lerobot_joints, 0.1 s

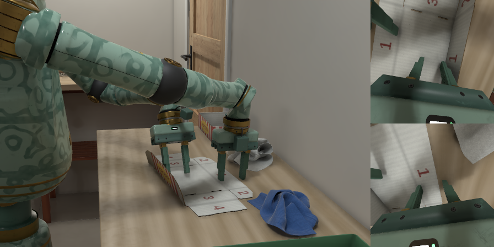R joints 72 -2 -82 39 100 -97 -24, 552 -35 14, -6 -1 -100, 99 8 -6, 50. L joints 45 23 -62 99 83 -91 1, 418 15 22, 3 -42 -91, -100 -7 0, 41. Torso joints 389. Base. Camera 144 -1097 443, 25 94 -25, 97 -25 1
{"right_j1.pos": 72.0, "right_j2.pos": -2.5, "right_j3.pos": -81.9, "right_j4.pos": 38.7, "right_j5.pos": 100.0, "right_j6.pos": -96.7, "right_j7.pos": -24.0, "right_grip.pos": 46, "left_j1.pos": 44.5, "left_j2.pos": 23.3, "left_j3.pos": -61.7, "left_j4.pos": 99.0, "left_j5.pos": 82.9, "left_j6.pos": -90.5, "left_j7.pos": 0.8, "left_grip.pos": 37, "t1.pos": 389.0, "forward.pos": 0.0, "left.pos": 0.0, "turn_left.pos": 0.0}

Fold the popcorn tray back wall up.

{"right_j1.pos": 71.6, "right_j2.pos": -3.0, "right_j3.pos": -82.0, "right_j4.pos": 37.4, "right_j5.pos": 99.2, "right_j6.pos": -95.6, "right_j7.pos": -25.0, "right_grip.pos": 46, "left_j1.pos": 43.9, "left_j2.pos": 22.6, "left_j3.pos": -61.8, "left_j4.pos": 96.9, "left_j5.pos": 82.1, "left_j6.pos": -89.2, "left_j7.pos": -1.1, "left_grip.pos": 37, "t1.pos": 389.0, "forward.pos": 0.1, "left.pos": -0.1, "turn_left.pos": 0.0}
